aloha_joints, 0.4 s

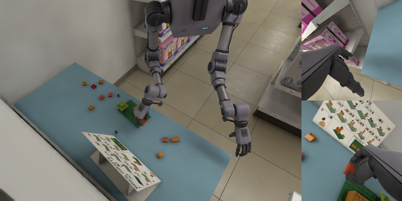R joints -15 2 106 -29 -67 56, 376 -361 88, 2 -2 -100, 65 -76 3, 26, tips 15 27 124, 22 67 125, 5 67 125, -12 43 56, -28 40 50. L joints 24 -15 65 -18 -54 8, 621 140 103, 0 0 -100, -100 0 0, 96, tips 15 12 123, 26 -105 124, 5 -106 125, -16 -106 122, -40 -102 103. Torso joints 548. Base. Camera 1016 -359 1121, -61 5 -79, 14 99 -4
[0.423, -0.263, 1.143, -0.319, -0.938, 0.134, 1.00, 0.015, 0.012, 0.123, 0.026, -0.105, 0.124, 0.005, -0.106, 0.125, -0.016, -0.106, 0.122, -0.040, -0.102, 0.103, -0.254, 0.036, 1.847, -0.510, -1.173, 0.975, 0.27, 0.015, 0.027, 0.124, 0.022, 0.067, 0.125, 0.005, 0.067, 0.125, -0.012, 0.043, 0.056, -0.028, 0.040, 0.050, 0.548, 0.000, 0.000, 0.000]

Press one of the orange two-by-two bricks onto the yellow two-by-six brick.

[0.424, -0.264, 1.141, -0.321, -0.936, 0.135, 1.00, 0.015, 0.012, 0.123, 0.026, -0.105, 0.124, 0.005, -0.106, 0.125, -0.016, -0.106, 0.122, -0.040, -0.102, 0.103, -0.457, 0.014, 2.025, -0.560, -1.183, 1.045, 0.11, 0.019, 0.056, 0.114, 0.021, 0.052, 0.121, 0.005, 0.052, 0.119, -0.012, 0.043, 0.056, -0.027, 0.039, 0.051, 0.548, 0.000, 0.000, 0.000]
